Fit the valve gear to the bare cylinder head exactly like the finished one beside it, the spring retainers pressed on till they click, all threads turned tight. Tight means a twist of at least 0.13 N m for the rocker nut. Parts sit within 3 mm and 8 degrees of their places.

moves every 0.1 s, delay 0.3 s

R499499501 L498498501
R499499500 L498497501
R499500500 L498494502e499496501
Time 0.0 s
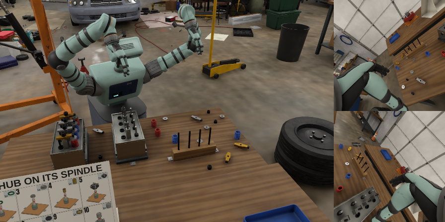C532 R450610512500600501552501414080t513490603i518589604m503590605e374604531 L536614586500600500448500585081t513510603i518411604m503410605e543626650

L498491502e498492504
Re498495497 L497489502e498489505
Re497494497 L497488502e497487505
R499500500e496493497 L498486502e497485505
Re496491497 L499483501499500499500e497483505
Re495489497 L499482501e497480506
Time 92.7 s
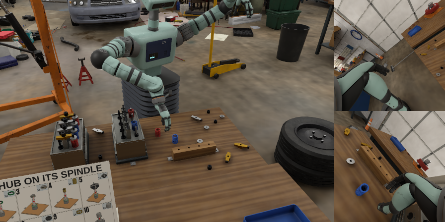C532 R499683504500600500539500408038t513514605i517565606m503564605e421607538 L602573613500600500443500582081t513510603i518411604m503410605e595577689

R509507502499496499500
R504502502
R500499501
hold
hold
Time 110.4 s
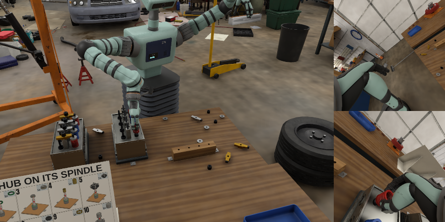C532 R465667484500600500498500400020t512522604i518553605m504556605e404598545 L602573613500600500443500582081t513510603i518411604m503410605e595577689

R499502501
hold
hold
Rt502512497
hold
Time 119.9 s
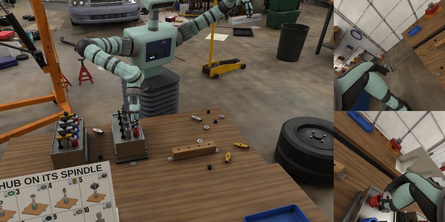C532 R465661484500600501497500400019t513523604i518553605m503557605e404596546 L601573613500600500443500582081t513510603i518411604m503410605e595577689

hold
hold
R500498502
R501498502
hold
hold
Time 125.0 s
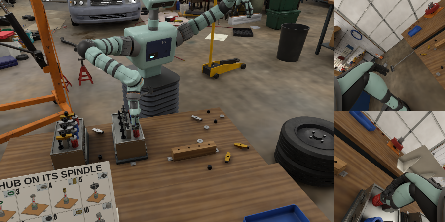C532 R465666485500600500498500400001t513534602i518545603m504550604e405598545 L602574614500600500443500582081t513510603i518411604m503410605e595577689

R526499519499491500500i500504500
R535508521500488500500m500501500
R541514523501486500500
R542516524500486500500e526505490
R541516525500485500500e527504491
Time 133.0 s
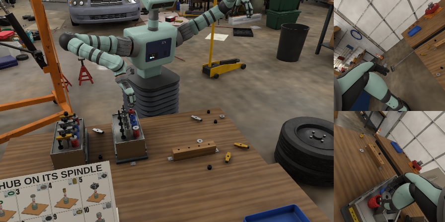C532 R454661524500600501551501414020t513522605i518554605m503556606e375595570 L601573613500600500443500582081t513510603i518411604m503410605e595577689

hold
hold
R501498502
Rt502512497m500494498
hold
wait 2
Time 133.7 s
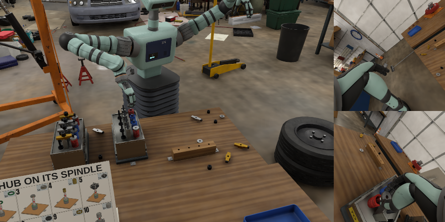C532 R454661524500600501551501414020t513522605i518554605m503556606e375595570 L601573613500600500443500582081t513510603i518411604m503410605e595577689

hold
hold
R500502501
R500505502
R500505502
R499505501
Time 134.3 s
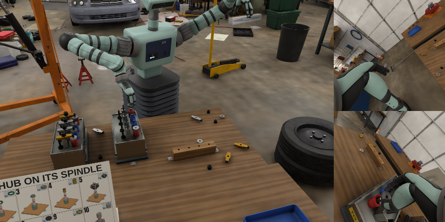C532 R454661524500600501551501414020t514522605i518554605m503556605e375595570 L601573613500600500443500582081t513510603i518411604m503410605e595577689

R499506501
R500507501t500512497
R500507501
R500505501
R500502501
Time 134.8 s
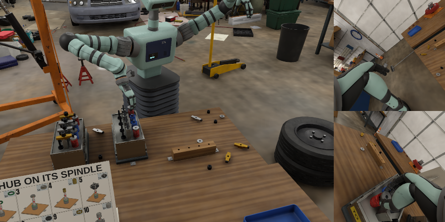C532 R454665524500600501551501414020t514522605i518554605m503556605e376595568 L601573613500600500443500582081t513510603i518411604m503410605e595577689

hold
R499499501
hold
Rt499509498i499495499m501496499
Rt500503499i500498499m500499499
R499500501t500499500i500501500m500501500
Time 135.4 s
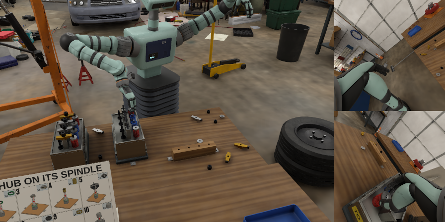C532 R454668524500600500551501414020t513522605i518554605m503556605e377596567 L602573613500600500443500582081t513510603i518411604m503410605e595577689

Rt500499500i500501500m500501500
R500498501t500498500i500502500m500502500
R500496501t500498500i500502500m500503500
R499494501t500495500i500507500m500505500
R499491501t500496500i500506500
R499490500t500505500i500496500m500496500
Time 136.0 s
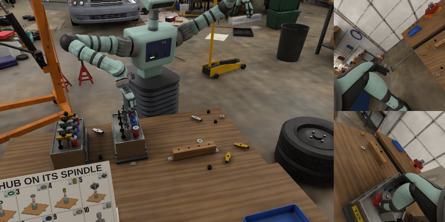C532 R454668524500600501551501414024t513520605i518556605m503557605e377596567 L602573613500600500443500582081t513510603i518411604m503410605e595577689

R499492500i500494500m500493500
Rm500494500
Rt499506500i500494500m500494500
R500500501m500495500
Rt500504500
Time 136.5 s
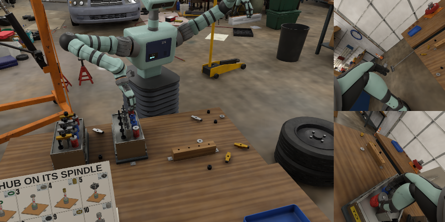C532 R454664524500600500551501414024t513521605i518557606m503558606e376595569 L601573613500600500443500582081t513510603i518411604m503410605e595577689

R499500501t500505499i500496499m500498499
R499502501t500502500i500499500m500499500
R500504501
R500506501
R500509501
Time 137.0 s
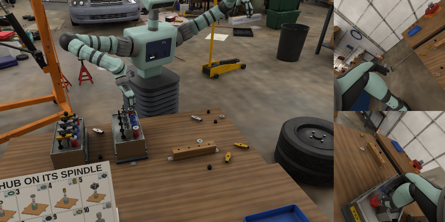C532 R454665524500600501551501414011t513527605i518551605m503551605e376595569 L602573613500600500443500582081t513510603i518411604m503410605e595577689

R499512501i500502500m500501500
R499514501
Rt501499500i500502500m501501500
Rm501501501
Rt503498501
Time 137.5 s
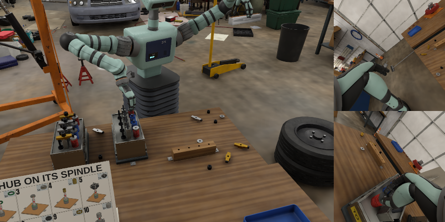C532 R454666524500600499551500414008t512529604i518550605m503550605e377595568 L602573614500600499443501582081t513510603i518411604m503410605e595577689

R498514499t503499501i500502501
R498512499t503501500i500501501m500501501
R498504499t502498501i500504501m500504501
R499495500t502490501i501510501m500510501
R503487501500499499500t502486501i500514501m500514501
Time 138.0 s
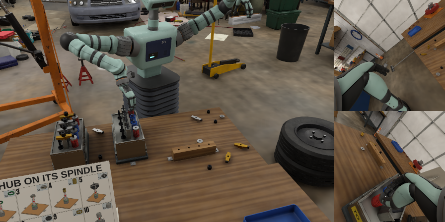C532 R454666525500600500551500414008t511529604i517550605m504550605e377596567 L602574614500600499443501582081t513510603i518411604m503410605e595577689

R508482504t500487500i500511500m500511500
R520490509499497500500
R532502513500494500500
R541509514500492500500e530499468
R546511514500492500500
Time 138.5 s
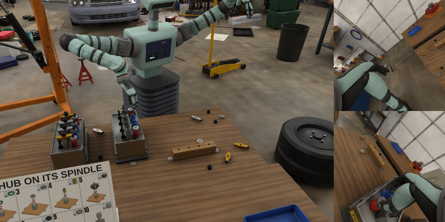C532 R457661525500600500552500415034t513516605i517563606m504563606e376595568 L601573613500600500443500582081t513510603i518411604m503410605e595577689

R548512514500492500500
R548512516500491499500
R548511517500491499500
R547511517500491499500e551506477
R547512516500491499500
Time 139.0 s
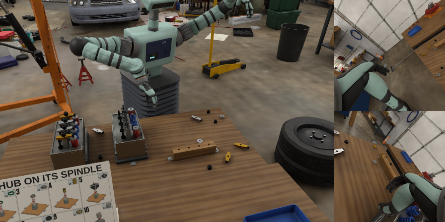C532 R481668532499600500564500423038t512514604i517564605m504565605e394595551 L602574613500600500443500582081t513510603i518411604m503410605e595577689

R548512515500492499500
R548512515500492500500
R547511515500491500500
R547511516500491499500
R547511516500491499500
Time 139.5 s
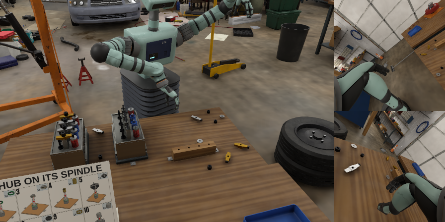C532 R508675541500600500576501435038t512514604i517564605m504565605e421599539 L602573613500600500443500582081t513510603i518411604m503410605e595577689

R547512515500492499500
R547512514500492499500
R547511514500491499500
R547511515500491499500
R547512514500492499500
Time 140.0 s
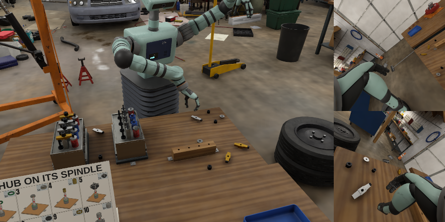C532 R535682549499600500586501448038t512514604i517564605m504565605e448606538 L602573614500600500443500582081t513510603i518411604m503410605e595577689

R546513514499492498500
R545515514499492498500
R542516512500492499500
R536514510500493499500
R528512508500495499500
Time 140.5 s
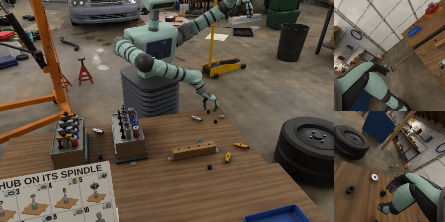C532 R562690557499600500593501463038t512514604i517564605m504565605e472615546 L602574614500600500443500582081t513510603i518411604m503410605e595577689

R518509505500497499500
R510505502499498498500
R504502500
hold
R498498500500500500500
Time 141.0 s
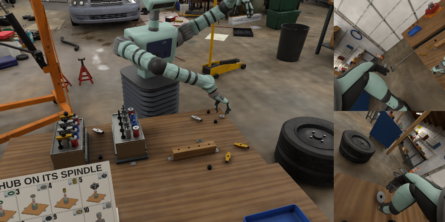C532 R578697562499600500596501473038t512514604i517564605m504565605e487625558 L602574614500600500443500582081t513510603i518411604m503410605e595577689

R498498500
hold
hold
hold
hold
hold
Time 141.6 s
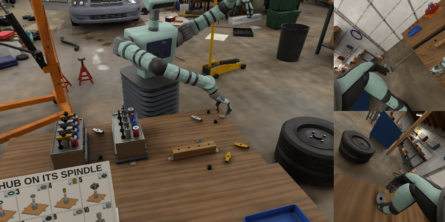C532 R579698562500600500596500473038t512514604i517564605m504565605e488626559 L602574614500600500443500582081t513510603i518411604m503410605e595577689

hold
hold
R498498500
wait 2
R498505501
R498512501
R499512501
R499509501t500504500i500497500m500497500
R498505501t500506500i500495500m500495500
Ri500495500m500495500
Rt500505500i500495500m500495500
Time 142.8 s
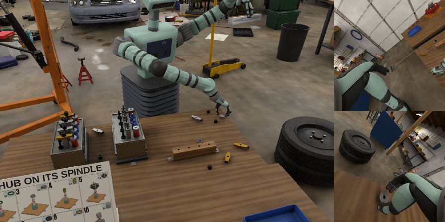C532 R579702562500600500596500473038t512514604i517564605m504565605e489629561 L602574614500600500443500582081t513510603i518411604m503410605e595577689

Rt500504500i500495500m500495500
Rt500504500i500495500m500495500
Rt500499500m499500500
Rt501505499i500498499m500499499
Rt501510498i500496499m500498499
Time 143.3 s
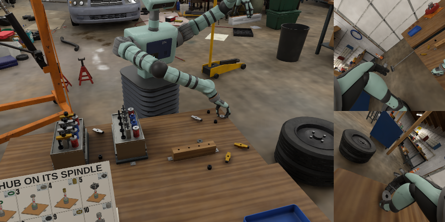C532 R579704562500600500596500473025t513520605i517558605m504558605e489630561 L602574614500600500443500582081t513510603i518411604m503410605e595577689

Rt501512497i500495498m500497499
Rt501509498i500495499
Ri500494499m500496499
hold
hold
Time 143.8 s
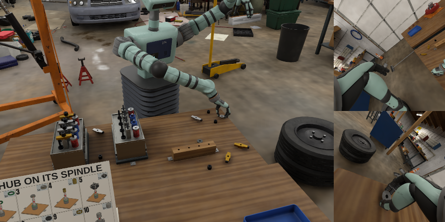C532 R579704562500600500596500473022t513522604i518556605m503557605e489630561 L602574614500600500443500582081t513510603i518411604m503410605e595577689

R496488499
R492478497500501500500
R481473491500503500500
R470472485500505500500
R461474480501507500500t500509498m500496499
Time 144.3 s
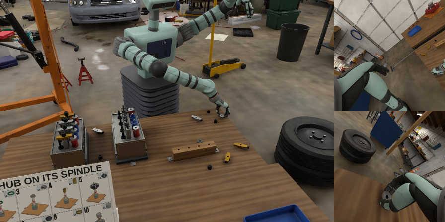C532 R579702562500600500596500473021t513522604i518555605m503557605e488629560 L602574614500600500443500582081t513510603i518411604m503410605e595577689

R456477477501508500500t500510497i499494498m500495498
R453480476500509500500t500512497i499493498
R452482475500509501500e458485480
R452484475501508501500
R452485475501509501500t501511497
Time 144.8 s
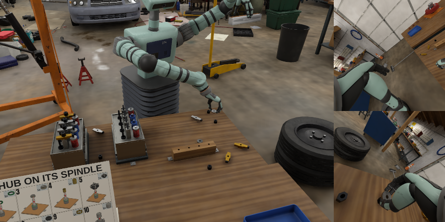C532 R563689553501600500593499464021t513522604i518555605m503557605e474615547 L602574613500600500443500582081t513510603i518411604m503410605e595577689

R452486475500509501500
R452485475500509501500
R452485475500509501500
R452485474500509500500
R453485474500509500500
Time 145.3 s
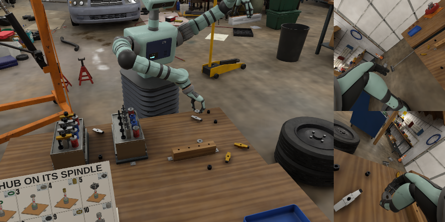C532 R537681539501600500586499449020t512523604i517555605m503557605e449607538 L602574614500600500443500582081t513510603i518411604m503410605e595577689

R452485475501508501500
R452485475501508501500
R453485475500509501500
R453485475500509501500
R453484476500509500500
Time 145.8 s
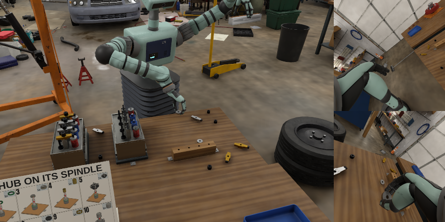C532 R512673525501600500576500435020t512523604i517555605m503557605e424600539 L602574613500600500443500582081t513510603i518411604m503410605e595577689

R454484475500509500500
R454485475500509501500t501510498
R454486476500508501500t501511497
R456488477499508501500
R461491480499507500500
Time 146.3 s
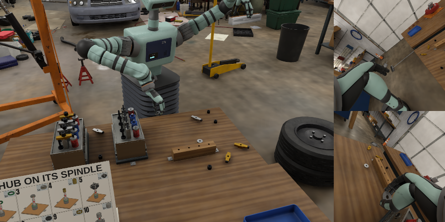C532 R486665511501600500564500423020t512523604i517555605m503557605e402596546 L602573613500600500443500582081t513510603i518411604m503410605e595577689

R468495484500506500500
R478499489500504501500
R488501493500503501500t501509498i500495499m501496499
R495501498t501508498
Ri500496499
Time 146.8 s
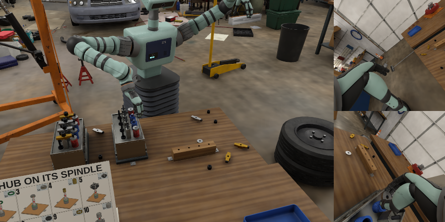C532 R464660500501600500553500415020t512523604i517555605m503557605e389595555 L601573613500600500443500582081t513510603i518411604m503410605e595577689

R499498501
Rm500496499
R500498501
hold
hold
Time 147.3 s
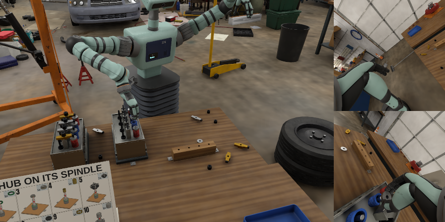C532 R460661498500600500551500414021t512522604i518555605m504557605e388596556 L602574613500600500443500582081t513510603i518411604m503410605e595577689

hold
hold
hold
R501498502
hold
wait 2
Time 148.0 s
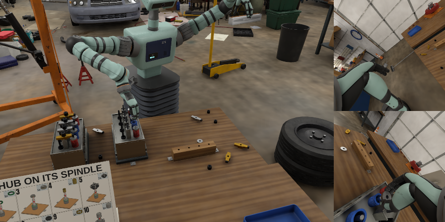C532 R460661498500600500551500414021t512522604i518555605m503557605e388596556 L601573613500600500443500582081t513510603i518411604m503410605e595577689

R501500502
R502501502
R502501502
R501502502
R500503501
R499505501
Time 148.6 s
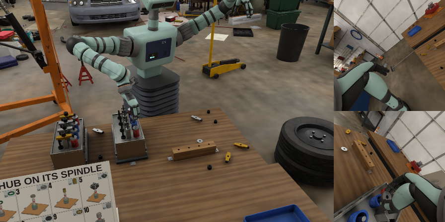C532 R461662498500600500551500414021t512522604i518555605m503557605e389596555 L601573613500600500443500582081t513510603i518411604m503410605e595577689

R499506501
R500507501
R500507501
R500505501
hold
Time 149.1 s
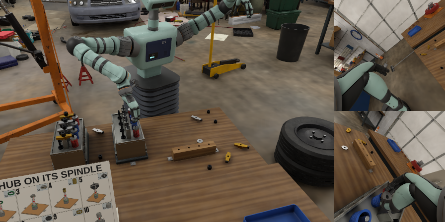C532 R461665498500600500551500414021t512522604i518555605m503557605e389596555 L601573613500600500443500582081t513510603i518411604m503410605e595577689

hold
hold
R500499502t501504499i500498499m500498499
R500500501t500499500i500499500m500499500
R500499501i500501500m500501500
Rt500499500i500502500m500502500
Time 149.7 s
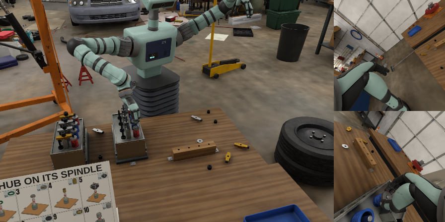C532 R461667498500600500551500414021t512522604i518555605m503557605e390597554 L601573613500600500443500582081t513510603i518411604m503410605e595577689

R500496501t500498500i500503500m500503500
R499493501t500497500i500504500m500503500
R499491501t500496500i500504500m500504500
R499490501t500503500i500497500m500496500
R500492501t500505500
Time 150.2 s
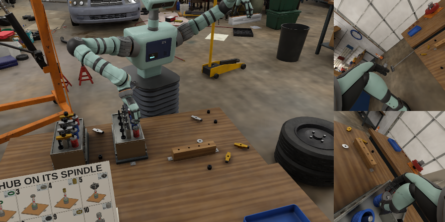C532 R462667498500600500551500414025t512520604i518557605m503559605e390597554 L602573613500600500443500582081t513510603i518411604m503410605e595577689

R500495501m500492500
Rt500504500i500495500m500494500
R500499501t500504500i500495500m500495500
R500500501
R499501501t500503500
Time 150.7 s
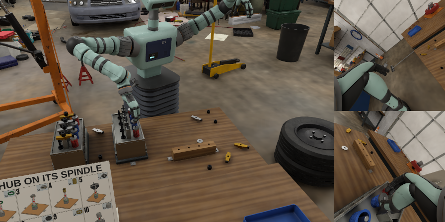C532 R461664498500600500551500414021t512522604i518555605m503556606e389596555 L601573613500600500443500582081t513510603i518411604m503410605e595577689

R499502501i500498499m500498499
R500503501t501506499i500496499m500497499
R500506501t501500500i501500500m500499500e505499497
R500508501t500504499i500498500m500499500
R499511501t501509498i500496499m500498500
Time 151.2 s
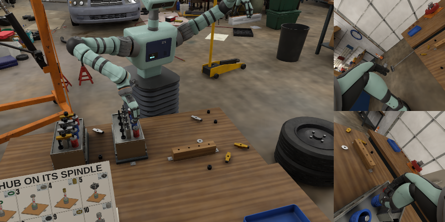C532 R461665498500600500551500414011t512526604i518550605m503551605e389597555 L601573613500600500443500582081t513510603i518411604m503410605e595577689

R499514501t502511497i499494498m500497499
hold
Rt502508498i500497499
Rt503506498
hold
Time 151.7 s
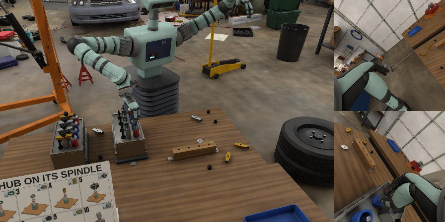C532 R462666498500600499551499414006t511529604i518547604m503549604e390596554 L602573614500600499443501582081t513510603i518411604m503410605e595577689

R499511498t503505499i500501501
R499502499t503501500i500506501m501502501
R499493499t502492501i500514502m500510502
R503484499t502485501i500520502m500515501
R509479502499499499500t500485501
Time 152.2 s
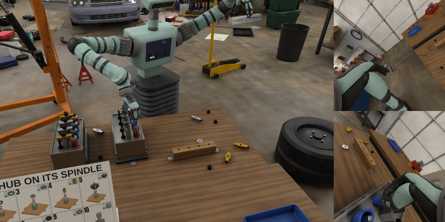C532 R462666499499600500551500414004t511529603i517544603m503549604e390596554 L602574614500600499443501582081t513510603i518411604m503410605e595577689

R519489506499498499500
R529502506500497500500
R538513504500497500500
R544520504500496500500
R546523505500496500500
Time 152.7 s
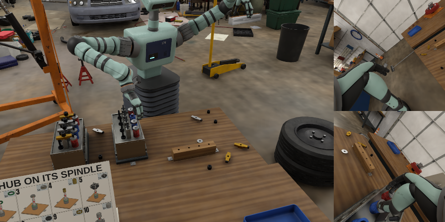C532 R466661498500600500552500415035t512516604i517563606m503563605e392595553 L601573613500600500443500582081t513510603i518411604m503410605e595577689

R546522506500496500500
R546521506500496499500e544513483
R545521506499496499500e545514486
R545521506499495499500
R545523505500496499500
